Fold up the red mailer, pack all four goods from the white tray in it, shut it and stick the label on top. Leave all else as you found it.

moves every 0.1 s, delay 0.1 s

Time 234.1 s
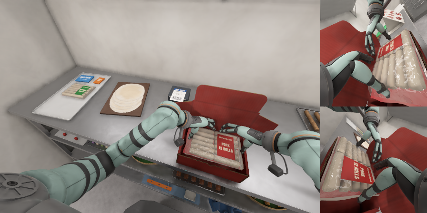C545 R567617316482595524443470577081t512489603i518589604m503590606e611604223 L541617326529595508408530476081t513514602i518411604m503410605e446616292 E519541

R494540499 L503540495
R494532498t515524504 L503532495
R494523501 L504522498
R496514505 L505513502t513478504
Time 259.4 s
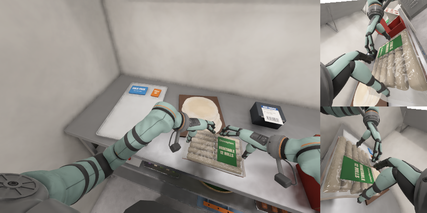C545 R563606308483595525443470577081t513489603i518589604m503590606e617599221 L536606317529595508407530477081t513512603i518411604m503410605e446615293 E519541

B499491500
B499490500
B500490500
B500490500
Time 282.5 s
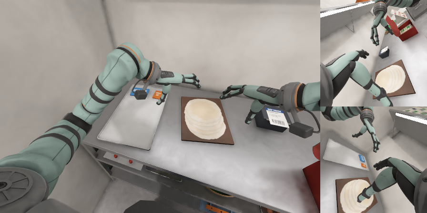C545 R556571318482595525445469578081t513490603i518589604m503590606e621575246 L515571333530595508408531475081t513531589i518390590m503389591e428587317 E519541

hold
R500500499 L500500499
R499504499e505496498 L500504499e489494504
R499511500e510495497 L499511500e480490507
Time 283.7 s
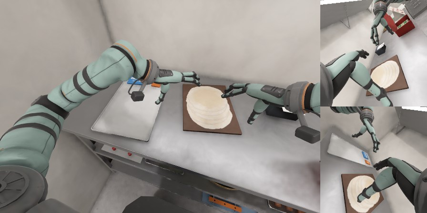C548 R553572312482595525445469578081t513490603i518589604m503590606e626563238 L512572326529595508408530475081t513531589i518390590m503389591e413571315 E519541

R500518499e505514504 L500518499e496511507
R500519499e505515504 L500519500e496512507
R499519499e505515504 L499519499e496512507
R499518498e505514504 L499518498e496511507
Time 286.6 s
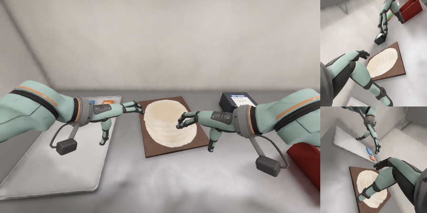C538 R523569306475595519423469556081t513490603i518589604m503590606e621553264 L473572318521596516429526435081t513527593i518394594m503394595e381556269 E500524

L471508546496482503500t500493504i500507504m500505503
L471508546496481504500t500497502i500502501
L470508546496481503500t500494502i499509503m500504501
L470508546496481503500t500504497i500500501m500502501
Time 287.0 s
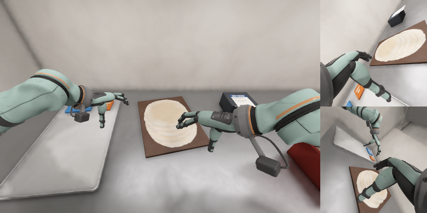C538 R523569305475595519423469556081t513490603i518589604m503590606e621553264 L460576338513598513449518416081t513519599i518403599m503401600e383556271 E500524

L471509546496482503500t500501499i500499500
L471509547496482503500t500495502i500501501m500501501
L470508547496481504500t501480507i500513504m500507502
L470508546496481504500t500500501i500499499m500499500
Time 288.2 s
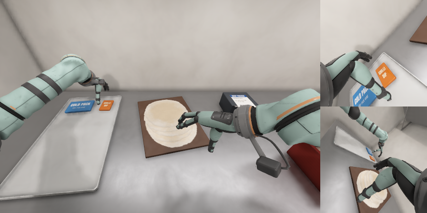C538 R523569305475595519423469556081t513490603i518589604m503590606e621553264 L434584379500600502499502400081t513518600i518403600m503403601e403555288 E500524

L496513507500499500500
L493526513500498500500
L494528511
L496525506500499500500
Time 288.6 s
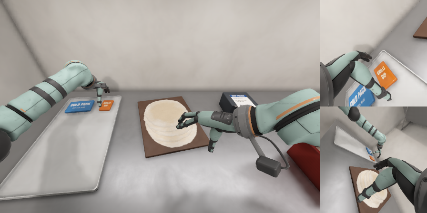C538 R523569305475595518423469556081t513490603i518589604m503590606e621553264 L432594383500600501500501400081t513518600i518403600m503403601e407559289 E500524

L498521502
L500517499
L500510498
hold
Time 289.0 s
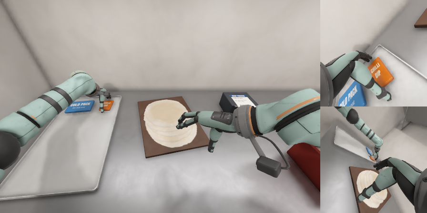C538 R523569305475595519423469556081t513490603i518589604m503590606e621553264 L431602384500600501501501400081t513518600i518403600m503403601e408563289 E500524

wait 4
L500497498
hold
hold
hold
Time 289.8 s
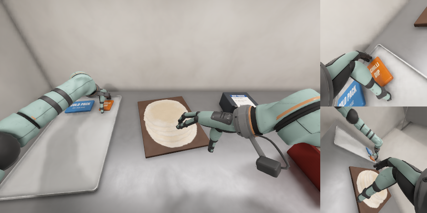C538 R523569305475595519423469556081t513490603i518589604m503590606e621553264 L431601384500600501501501400081t513518600i518403600m503403601e408563289 E500524

Lt500492504i500506503m500505503
Lt500486505i500511505m500511504
Lt500486504i500512505m500511504
Lt500488502i500510503m500511502
Li500508501
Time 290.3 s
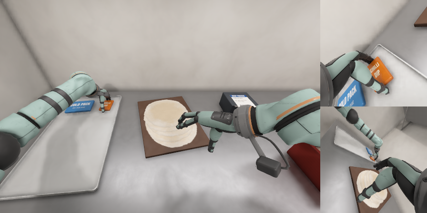C538 R523569305475595519423469556081t513490603i518589604m503590606e621553264 L431601384500600501501501400079t513505604i518415605m503414605e408563289 E500524

Lt500508497i500502500m500506500
Lt500502500i500505502m500503501
Lt501484502i500515502m500507501
Lt501465501i499527500m500513500
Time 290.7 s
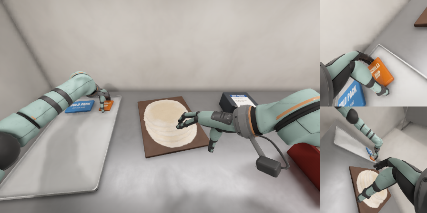C538 R523569305475595519423469556081t513490603i518589604m503590606e621553264 L431601384500600502501502400078t513508603i518419606m503417605e408563289 E500524

Lt501461499i499529499m500515499
Lt501460500i499531497m500519498
Lt502459500i499531496
Lt502460501i499529497m501517499
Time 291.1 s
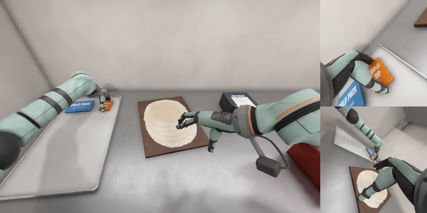C538 R523569305475595519423469556081t513490603i518589604m503590606e621553264 L431601384500600501501501400074t512507604i518421606m503420605e408563289 E500524

Lt502460501i500526497m501514498
Lt502461502i500524498m501512499
L500500499t502462502i500523498
Lt502463502i499522498
Lt502464502m500511499
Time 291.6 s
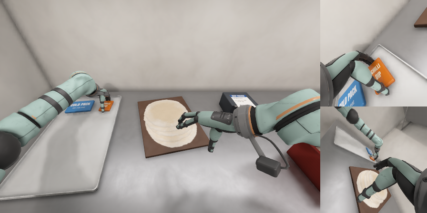C538 R523569305475595519423469556081t513490603i518589604m503590606e621553264 L431601384500600501501501400075t512509604i518423605m504422605e408562289 E500524

L499493499t502454500i499527497m500514498
L499480499t503452499i499528497m500515498
L489475497501498500500i499529497
L471481495501495500500
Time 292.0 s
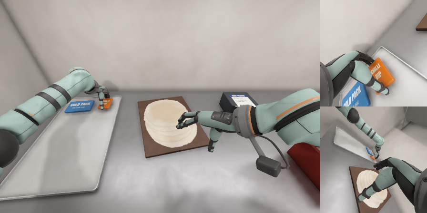C538 R523569305475595518423469556081t513490603i518589604m503590606e621553264 L431596384500600501501501400074t512509604i518422605m503422605e408561289 E500524

L458489495500493500500
L452495495500492500500
L451499495500492500500
L454501495500493500500
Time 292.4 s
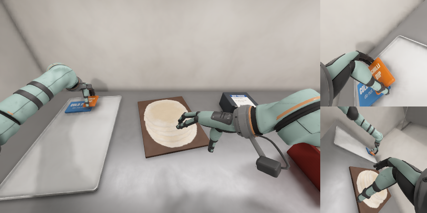C538 R523569305475595519423469556081t513490603i518589604m503590606e621553264 L409593382500600502513501401074t512509604i518422605m503422605e400558285 E500524

L467506495500494500500
L484513496
L497512498
L501505499
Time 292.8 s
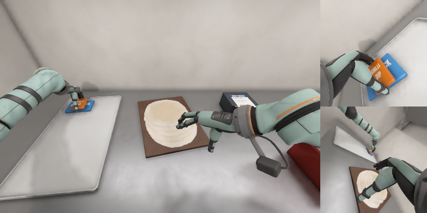C538 R523569305475595519423469556081t513490603i518589604m503590606e621553264 L400598381501600501519501402074t512509604i518422605m503422605e398560284 E500524

Lt502454500
hold
hold
Lt501477503i500515500m500508500
Lt500499500i500500501m500500501
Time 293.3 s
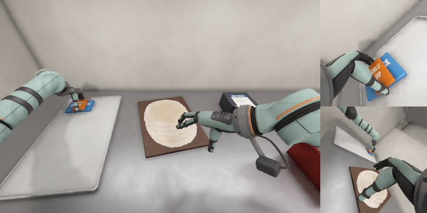C538 R523569305475595519423469556081t513490603i518589604m503590606e621553264 L400598382500600501519501402075t512509604i518422605m503422605e399560284 E500524

Lt500501499i500499500m500499500
Lt500501499i500498500m500498500
Lt500501499i500498500m500498500
Lt500502499i500497500m500497500
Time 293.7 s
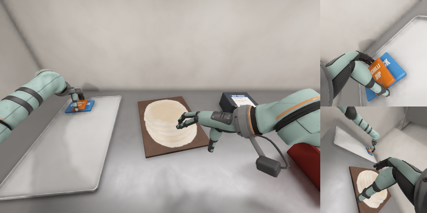C538 R523569305475595519423469556081t513490603i518589604m503590606e621553264 L400598382500600501519501402080t512512602i518420605m503420605e398560284 E500524

Lt500509495i500489498m500486498
Lt500512493i500484494m500480494
Lt499509495m500484495
Lt500503498m500493497
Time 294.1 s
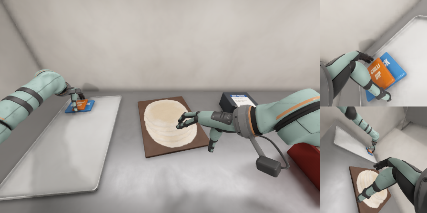C538 R523569305475595519423469556081t513490603i518589604m503590606e621553264 L400598382500600501519501402081t512521597i518408603m503405602e398560284 E500524

L500498498t501498501
Lt502496502m500501500
Lt503497502
hold
Lt501499501
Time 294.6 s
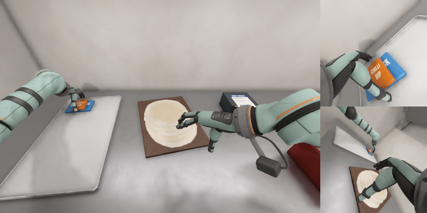C538 R523569305475595519423469556081t513490603i518589604m503590606e621553264 L400598382500600501519501402081t514519598i518403600m503402601e398560284 E500524

Lt498499500
L500502498501500498500
L500508498502500495500t498500500
L500508498501500494500
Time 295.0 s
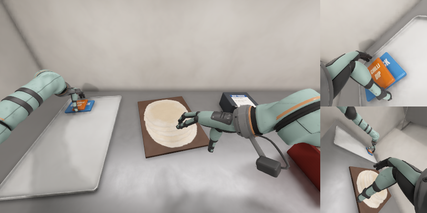C538 R523569305475595519423469556081t513490603i518589604m503590606e621553264 L400599382502600502519502402081t513518599i518403600m503402601e398562283 E500524

hold
hold
hold
L500498498
Lt500498501i500503502m500503502
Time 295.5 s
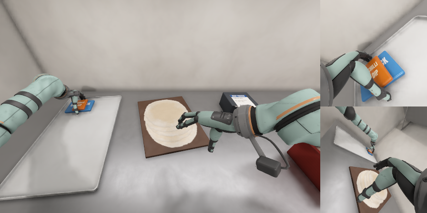C538 R523569305475595519423469556081t513490603i518589604m503590606e621553264 L400601381507600503519501402081t513519599i518403600m503402601e398562283 E500524

Lt500492504i500509505m500508505
Lt500489505i500512505m500512504
Li500514504m500513503
Lt500491503i500510502m500511501
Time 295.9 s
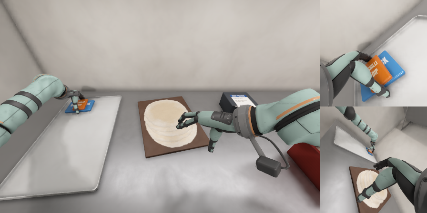C538 R523569305475595519423469556081t513490603i518589604m503590606e621553264 L400601382507600503519501402081t512511603i518413604m503412605e398562283 E500524

Lt500495501i500501501m500499501
Lt501478503i499509503m500503501
Lt502462501i499521503m500508501
Lt502460500i499528503m500513501
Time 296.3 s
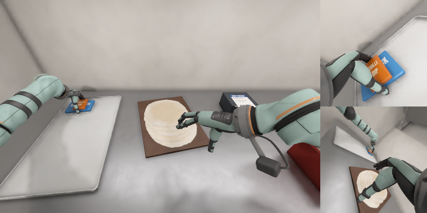C538 R523569305475595519423469556081t513490603i518589604m503590606e621553264 L400601382507600503519502402081t513506604i518412605m503413605e398562283 E500524

Lt502460499i499534501m500521499
Lt502456499i499534501
Lt502455499
Lt502453499i499531500m501518499
hold
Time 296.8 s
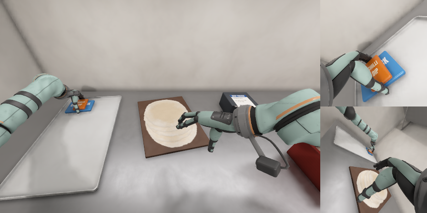C538 R523569305475595519423469556081t513490603i518589604m503590606e621553264 L400601382507600503519501402081t512509604i518416605m503416605e398562283 E500524

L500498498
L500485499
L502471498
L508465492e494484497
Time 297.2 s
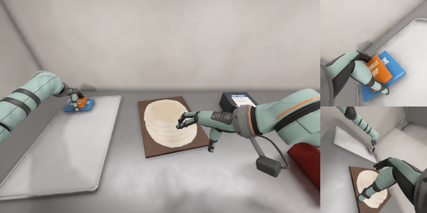C538 R523569305475595518423469556081t513490603i518589604m503590606e621553264 L400595381507600502519501402080t512509604i518417605m504416605e398560283 E500524

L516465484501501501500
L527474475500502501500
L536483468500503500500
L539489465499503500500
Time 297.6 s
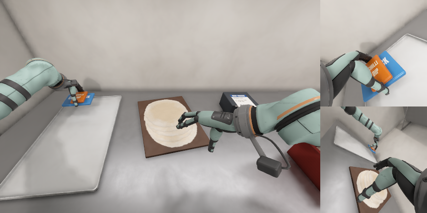C538 R523569305475595519423469556081t513490603i518589604m503590606e621553264 L411585372505600504516503401073t512504605i518418605m504421605e389555277 E500524

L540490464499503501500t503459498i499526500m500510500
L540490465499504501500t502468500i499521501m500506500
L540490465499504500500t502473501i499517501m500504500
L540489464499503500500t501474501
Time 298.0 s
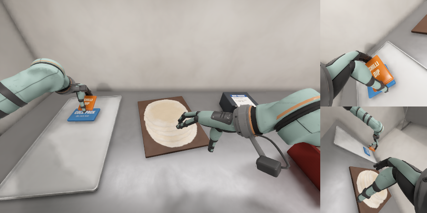C538 R523569305475595518423469556081t513490603i518589604m503590606e621553264 L426581359504600503512503401073t512504605i518417605m504421605e386553274 E500524

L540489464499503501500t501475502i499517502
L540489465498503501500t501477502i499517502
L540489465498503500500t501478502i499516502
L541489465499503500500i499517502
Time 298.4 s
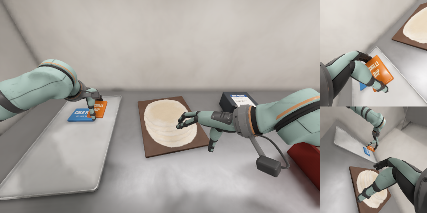C538 R523569305475595518423469556081t513490603i518589604m503590606e621553264 L443577343502600503508503400074t512505605i518417605m503420605e385549273 E500524

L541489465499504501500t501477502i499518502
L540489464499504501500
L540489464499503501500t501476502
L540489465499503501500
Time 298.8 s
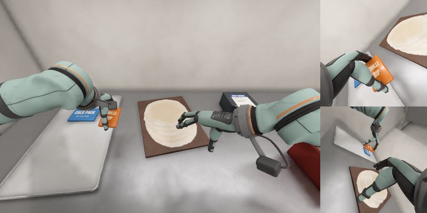C538 R523569305475595518423469556081t513490603i518589604m503590606e621553264 L463573326501600502502502400074t512505605i518417605m503421605e392542279 E500524

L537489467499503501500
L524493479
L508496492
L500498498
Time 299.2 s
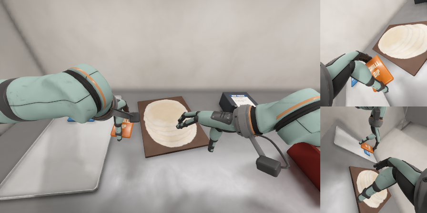C538 R523569305475595519423469556081t513490603i518589604m503590606e620553264 L473570317499600502500502400074t512505605i518417605m503421605e398536284 E500524

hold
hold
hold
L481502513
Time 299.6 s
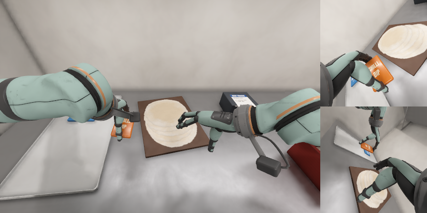C538 R523569305475595519423469556081t513490603i518589604m503590606e621553264 L473570317500600502500502400074t512505605i518417605m503421605e399536284 E500524

L461507527
L453509532
L453509532
L455508532
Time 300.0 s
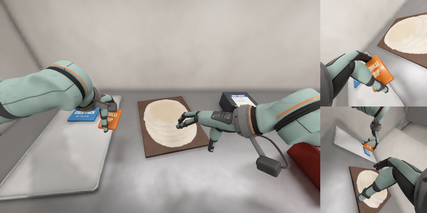C538 R523569305475595519423469556081t513490603i518589604m503590606e621553264 L455574331500600501500501400074t512505605i518417605m503421605e388544275 E500524

L455508532
L455508532
L455508531
L455509532
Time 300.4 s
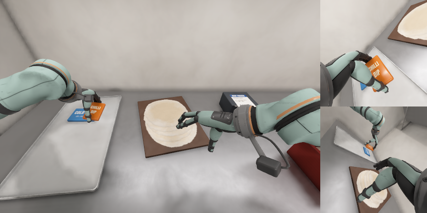C538 R523569305475595519423469556081t513490603i518589604m503590606e621553264 L435578346500600501500501400074t512505605i518417605m503421605e382549270 E500524

L455509532
L456508532
L459507529
L475504517
